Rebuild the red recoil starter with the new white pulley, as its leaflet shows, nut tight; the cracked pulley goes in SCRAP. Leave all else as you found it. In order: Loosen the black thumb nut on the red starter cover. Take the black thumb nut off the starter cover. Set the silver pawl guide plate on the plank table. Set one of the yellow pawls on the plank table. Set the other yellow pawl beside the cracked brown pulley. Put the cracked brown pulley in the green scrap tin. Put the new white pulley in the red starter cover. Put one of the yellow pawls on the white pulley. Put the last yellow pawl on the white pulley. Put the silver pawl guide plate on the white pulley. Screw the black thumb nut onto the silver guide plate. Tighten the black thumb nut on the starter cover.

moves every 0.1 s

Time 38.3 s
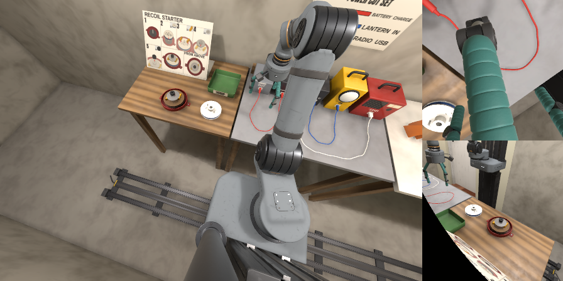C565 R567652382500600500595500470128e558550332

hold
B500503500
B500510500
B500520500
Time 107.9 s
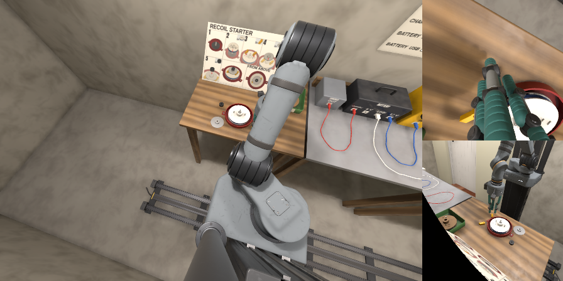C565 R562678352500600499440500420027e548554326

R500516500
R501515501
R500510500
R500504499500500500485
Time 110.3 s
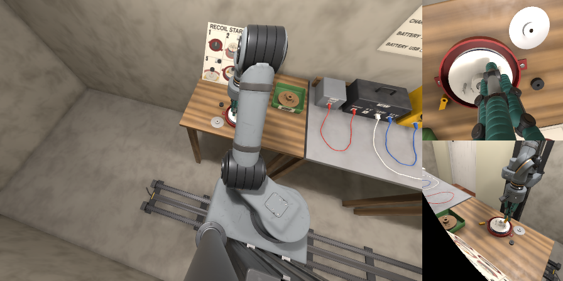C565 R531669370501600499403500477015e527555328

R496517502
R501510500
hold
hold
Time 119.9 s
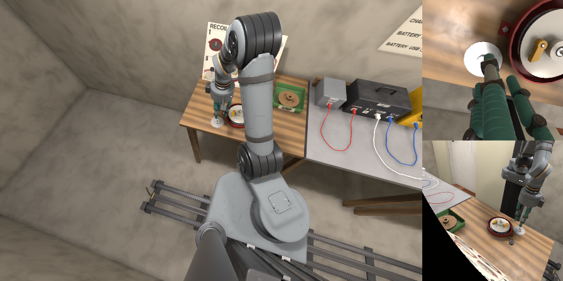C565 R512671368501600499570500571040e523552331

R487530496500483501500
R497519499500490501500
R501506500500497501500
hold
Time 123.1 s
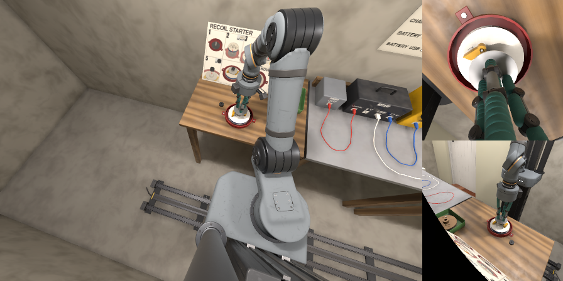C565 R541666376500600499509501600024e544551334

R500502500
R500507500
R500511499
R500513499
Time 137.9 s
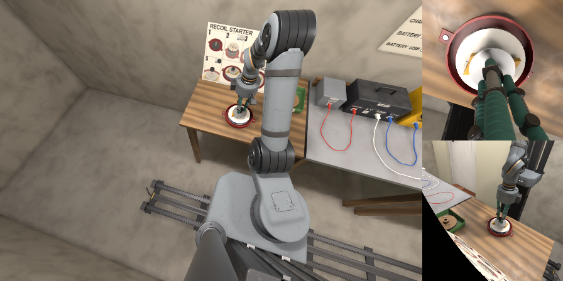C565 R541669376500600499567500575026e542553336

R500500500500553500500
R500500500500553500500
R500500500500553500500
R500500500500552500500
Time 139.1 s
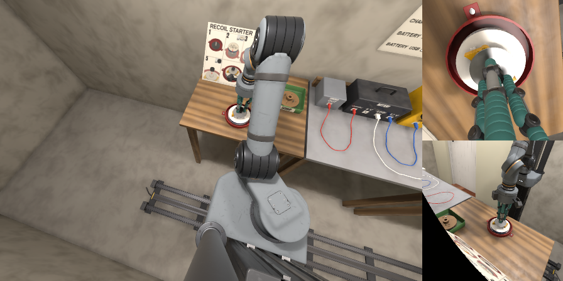C565 R541669376500600500510500401026e537555334

R500500500500553499500
R500500500500553500500
R500500500500552500500
R500500500500552499500
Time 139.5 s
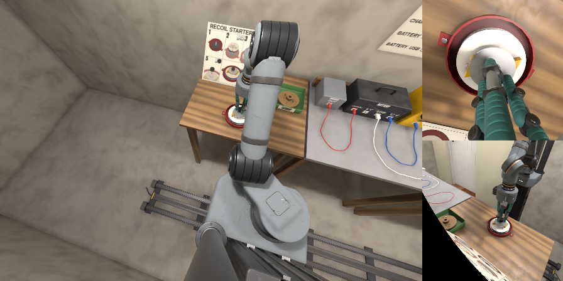C565 R541669375500600500428500430026e535556333

R500500500500553500500
R500500500500550500500
R500500500500538499500
R500500500500524500511
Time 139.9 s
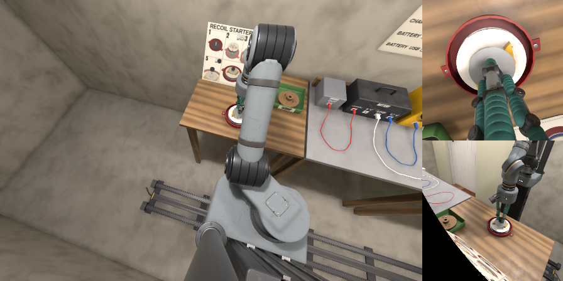C565 R541669375500600500401500484026e533557332

R500500500500512500500
hold
hold
hold
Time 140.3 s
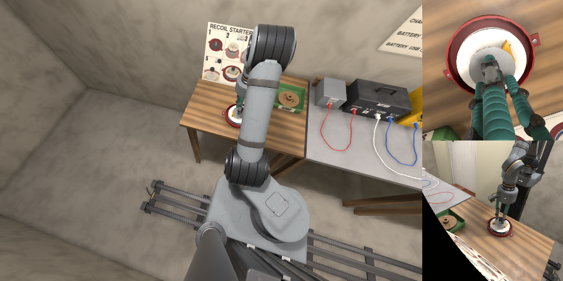C565 R541669375500600500400500494037e533558332

hold
R500500500500477500500
R500500500500455500500
R501500500500448500500
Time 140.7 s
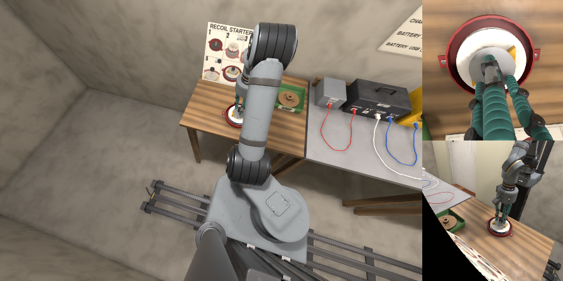C565 R541669375500600500412500453037e534557332

R500500500500448500500
R500500500500447500500
R500500500500447500500
R500500500499447500500
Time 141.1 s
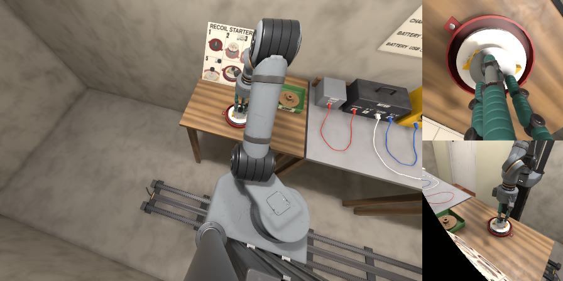C565 R541669376500600500463500407037e535556333

R500500500499447500500
R500500500500448500500
R500500500500448501500
R500500500500448501500
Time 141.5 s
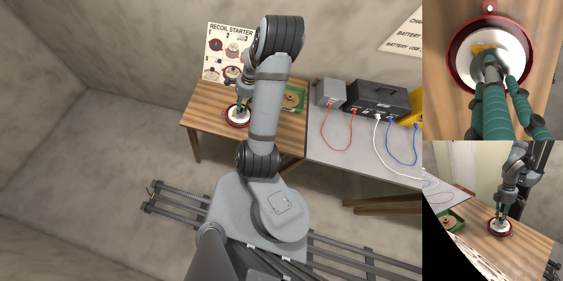C565 R541669376500600500541500409037e537554334

R501500500500447500500
R500500499500447500500
R500500500500448500500
R500500500499448500500
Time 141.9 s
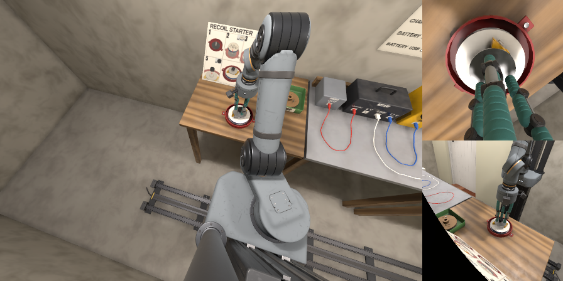C565 R541669376501600500597499476037e539553335

R500500500499447500500
R500500500500447501500
R500500500500447501500
R500500500500448500500
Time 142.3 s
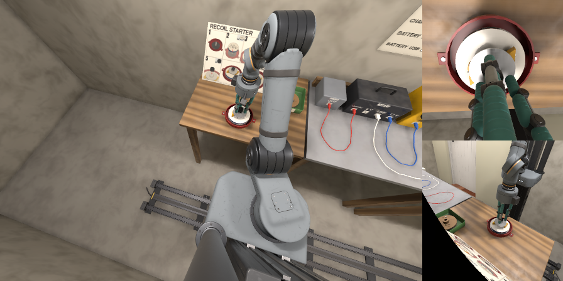C565 R541669376500600500589500545037e541553336

R500500500500448500500e501500501
R500500500499447500500
R499500500499447500500
R501500500500448500500
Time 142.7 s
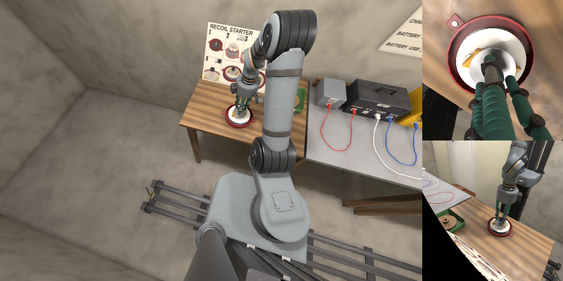C565 R541669376500600499530500595037e543553336

R501500500500448500500
R500500499500447500500
R499500500500447500500
R500500500500447500500
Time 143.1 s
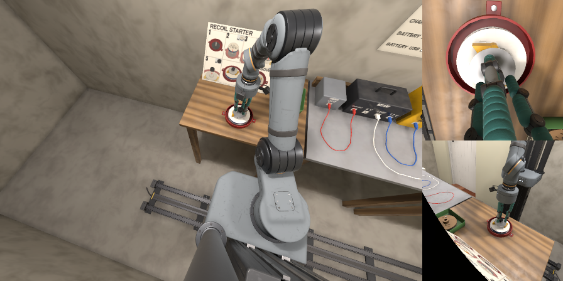C565 R541669376501600500444500583037e544553336

R500500500500450500500
R500500500500462501500
R500500500499476500463
R500500500500489500500
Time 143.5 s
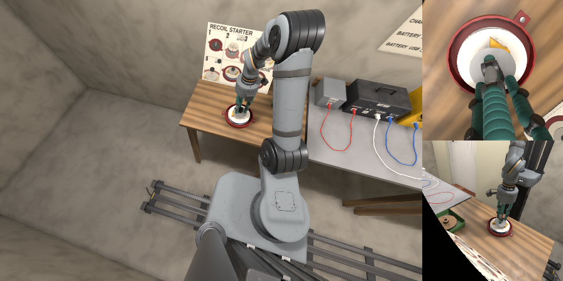C565 R541669376501600499411501545035e546553336

R500500500500497500500
hold
hold
hold
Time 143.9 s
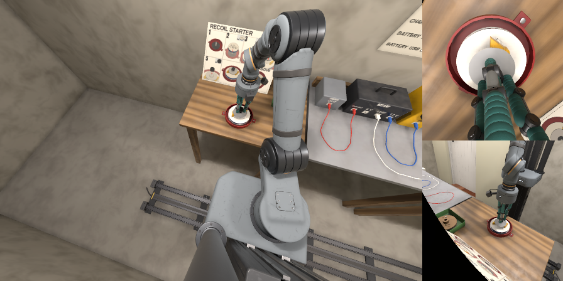C565 R541669376500600500410500544026e546553336

hold
R500500499500522500500
R500500499500545500500
R500500499500553500500
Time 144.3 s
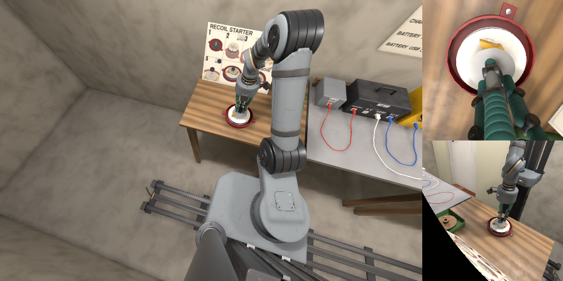C565 R541670376500600500430500571026e545553336

R500500499500553500500
R500500499500553500500
R500500499500553500500
R500500499500553500500
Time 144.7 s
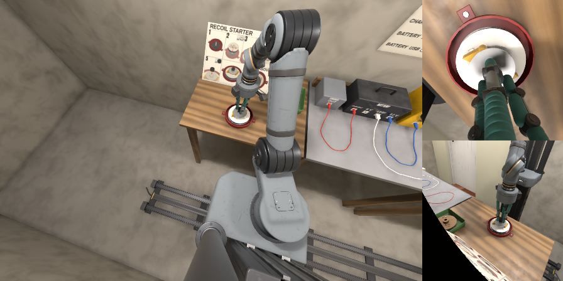C565 R541670376500600500502500600026e544553336

R500500500500553500500e492500499
R500500500500553500500
R500500500500553500500
R500500500500552500500
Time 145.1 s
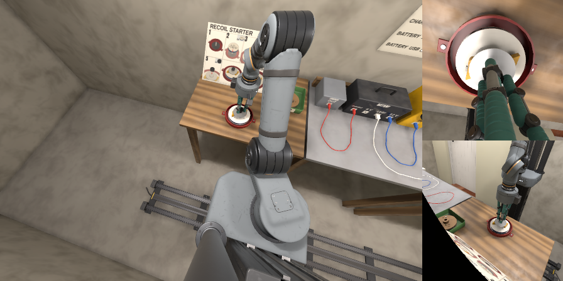C565 R541670376500600499580500560026e541553336

R500500500500552500500
R500500500500553500500
R500500500500553500500
R500500500500553500500
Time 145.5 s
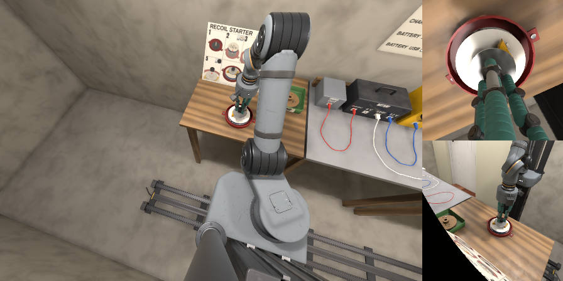C565 R541670376500600500599500484026e539554335

R500500500500553500500
R500500500500553500500
R500500500500552500500
R500500500500552500500
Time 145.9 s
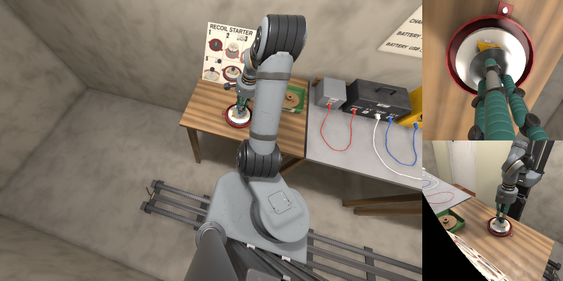C565 R541670376500600500565500424026e538554335

R500500500500553500500
R500500500500553500500
R500500500500553500500
R500500500500553500500
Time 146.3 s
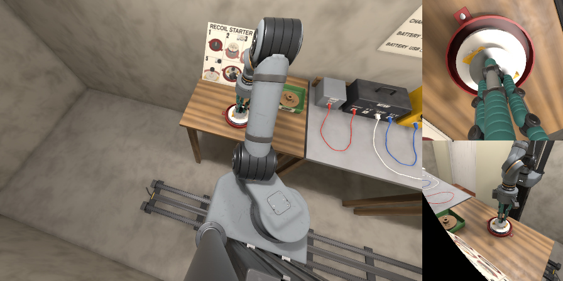C565 R541670375500600500480500402026e536555334

R500500500500553500500
R500500500500553500500
R500500500500552500500
R500500500500552500500
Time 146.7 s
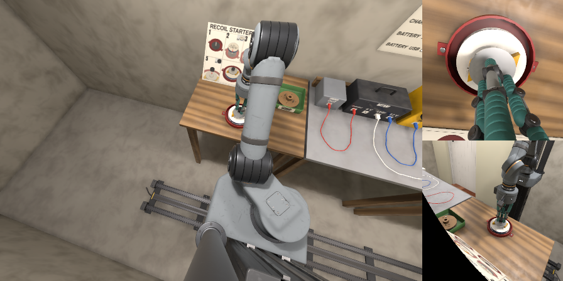C565 R541670375500600500416500446026e535556333

R500500500500550500500
R500500500500539500500
R500500500500524500511
R500500500500512500500
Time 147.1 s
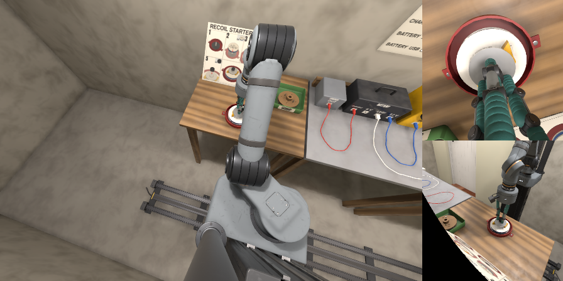C565 R541670376500600500400500493027e534557332

hold
hold
hold
R500500500
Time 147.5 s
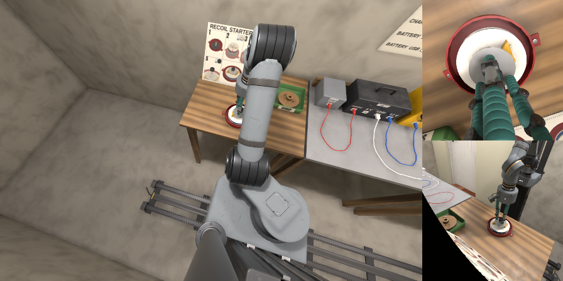C565 R541670375500600500400500495037e534558332

hold
hold
R500500500500477500500
R500500500500455500500
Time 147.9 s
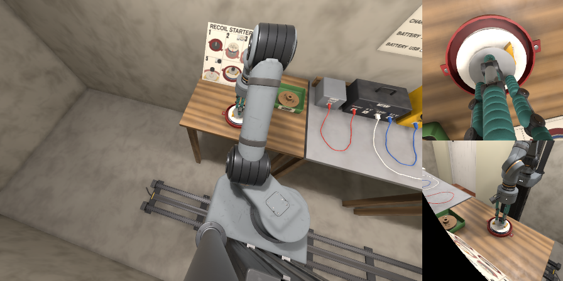C565 R541670375500600500404500471037e534557332

R500500500500448500500
R500500500500448500500
R500500500500447500500e502500502
R500500500500447500500
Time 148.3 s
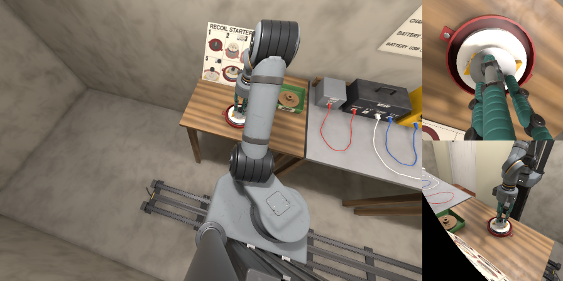C565 R541670375500600500445500416037e535556333

R500500500500447500500
R501500500500447500500
R501500500499448500500
R500500500499448500500
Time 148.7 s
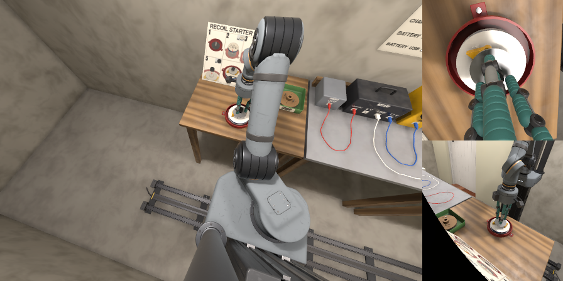C565 R541670375501600500522500402037e536555334

R500500500500447501500
R500500500500447501500
R500500500500447500500
R500500500500448500500
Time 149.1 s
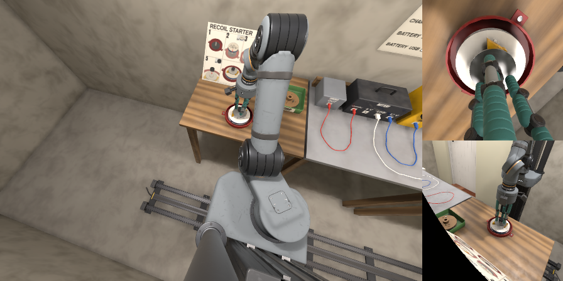C565 R541670376500600500586500448037e538554335

R500500500499448500500
R500500500499448500500
R500500500500447501500
R500500500500447501500
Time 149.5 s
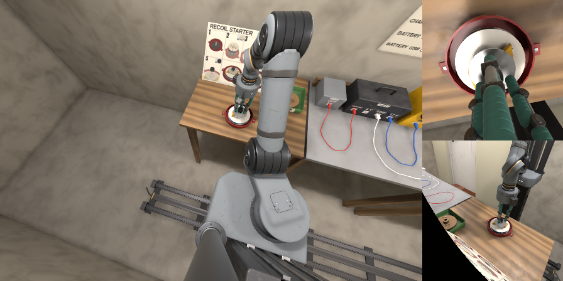C565 R541670375500600500597500526037e540553336

R500499500500447500500
R500500500500448500500
R500500500500448500500
R500500499499447500500
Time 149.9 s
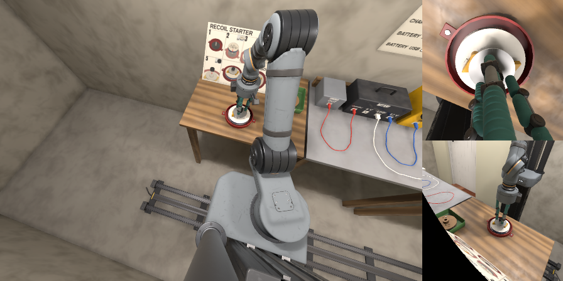C565 R541669376501600500540500592037e543553336

R500500500499447500500
R500500500500448500500
R500500500500448501500e502500500
R500500500500447501500
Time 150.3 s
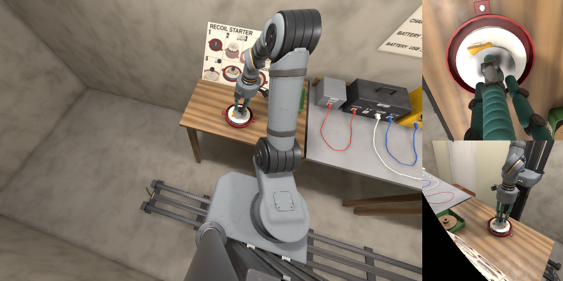C565 R541669376500600500462500593037e544553336

R499500500500447500500
R500500500500450499500
R500500500500462500500
R500500500500476500463
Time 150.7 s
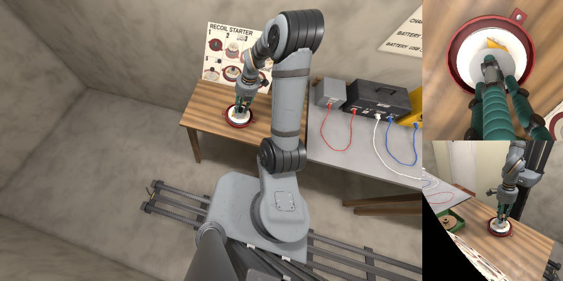C565 R541669376500600500414500550037e545553336

R500500500500488500500
hold
hold
hold
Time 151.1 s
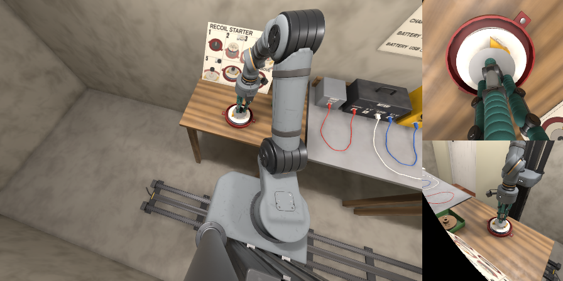C565 R541669376500600500410500544026e546553336

R500500499500523500500
R500500499500545500500
R500500499500553500500
R500500499500553500500
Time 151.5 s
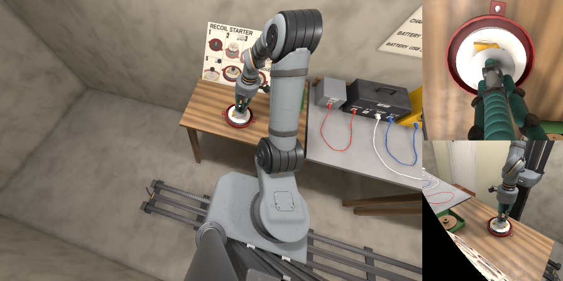C565 R541669376501600500454500589026e545553336

R500500499500553500500
R500500499500553500500
R500500500500553500500
R500500500500553500500
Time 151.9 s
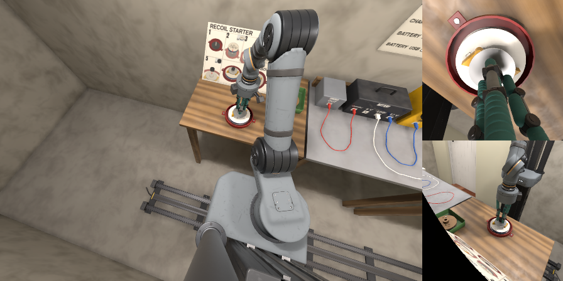C565 R541670376500600499533500595026e543553336

R500500500500553500500
R500500500500552500500
R500500500500552500500
R500500500501553500500
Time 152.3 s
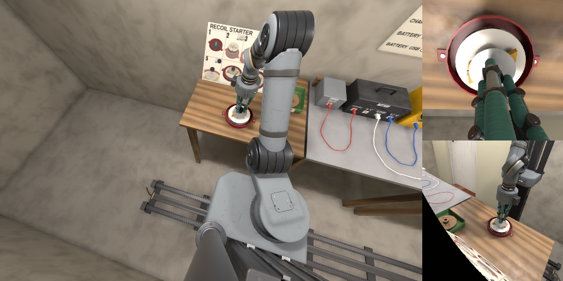C565 R541670376500600499586500552026e541553336

R500500500501553500500
R500500500500553500500
R500500500500553500500
R500500500500553500500e492502497
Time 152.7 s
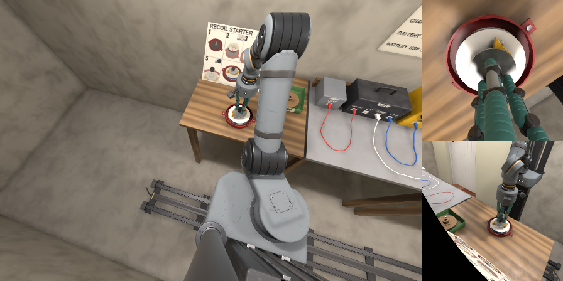C565 R541670376500600499593500464026e540554336

R500500500500553500500
R500500500500553499500
R500500500500552500500
R500500500500552500500
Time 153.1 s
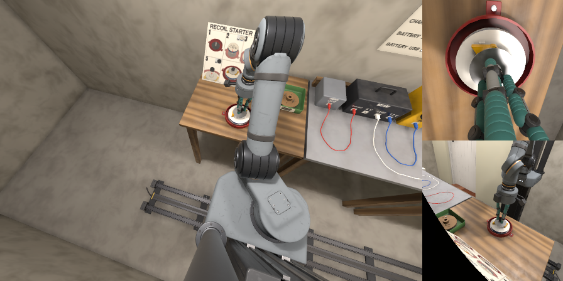C565 R541670375500600499539500408026e537555334

R500500500500553499500
R500500500500553499500
R500500500500553500500
R500500500500553500500
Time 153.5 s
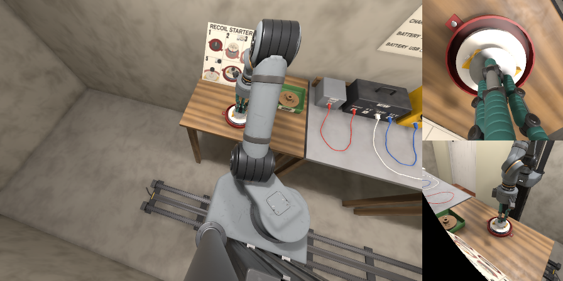C565 R541670375500600500460500408026e536556334

R500500500500553499500
R500500500500553499500
R500500500500552500500
R500500500500550500500
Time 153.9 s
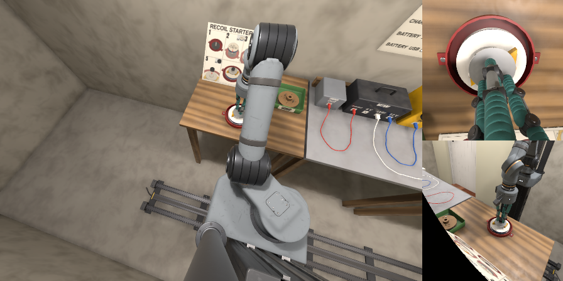C565 R541670375500600500407500464026e534557333

R500500500500538500500
R500500500500524500511
R500500500500512500500
hold
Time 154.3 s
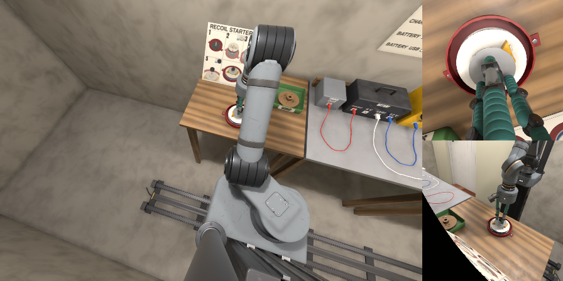C565 R541670375500600500400500495033e533558332

hold
hold
hold
R500500500500477500500
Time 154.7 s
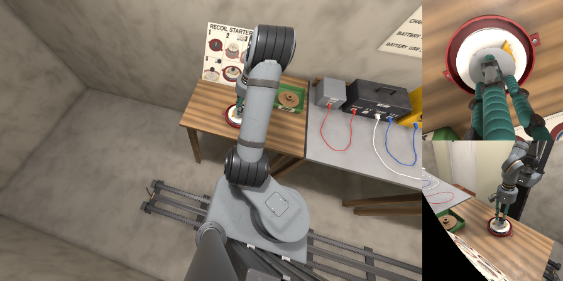C565 R541670375500600500400500495037e533558332

R500500500500455500500
R500500500500448500500
R500500500500447500500
R500500500500446500500
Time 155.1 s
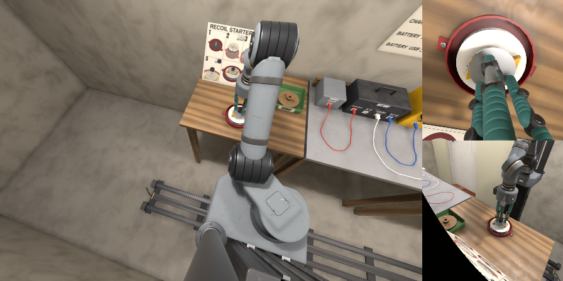C565 R541670375500600500429500429037e535557333

R500500500500447500500
R501500500500447500500
R501500500500447500500
R500500500500447500500
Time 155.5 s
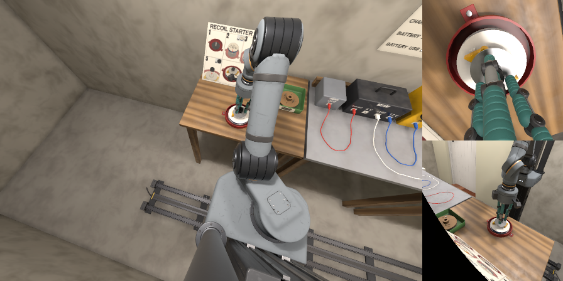C565 R541670376500600500503500400037e536555334

R499500500499447500500
R500500500500447500500
R500500500500447501500
R500500500500447501500
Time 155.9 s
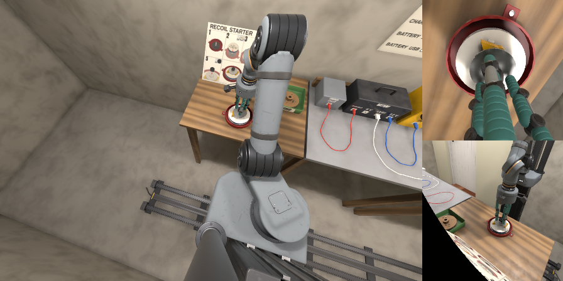C565 R541670376500600500574500433037e538554335

R500500500500447500500
R500501499500447500500
R500500500499447500500
R500500500499447500500
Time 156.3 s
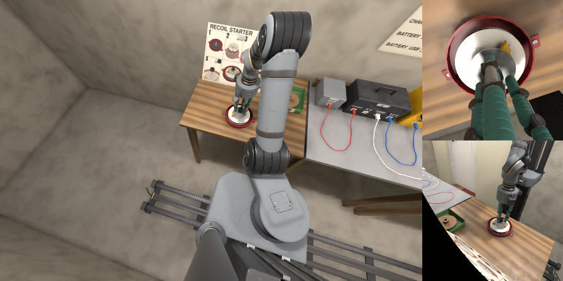C565 R541670376501600500598500518037e540554336

R500500500500447500500
R500500500500447500500e502500499
R500500500500450500500
R500500500500462500500
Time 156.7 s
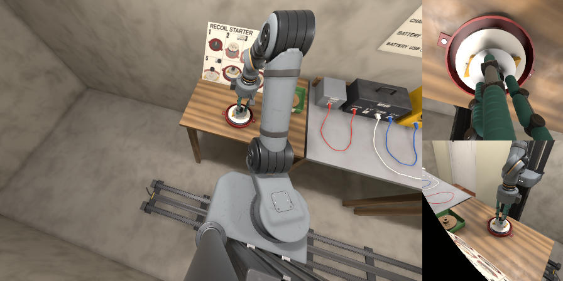C565 R541670376501600500559499581037e542553336

R500500500499476500463
R500500500499488501500
hold
R500500500500500500500
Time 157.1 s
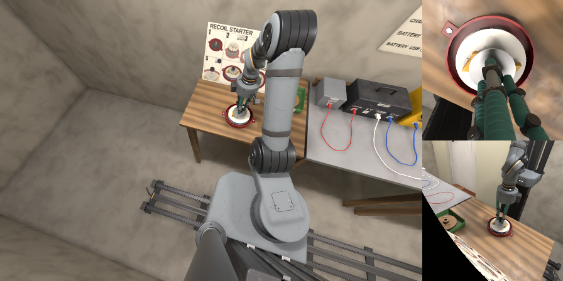C565 R541670376500600499545501589027e542553336

hold
hold
hold
hold
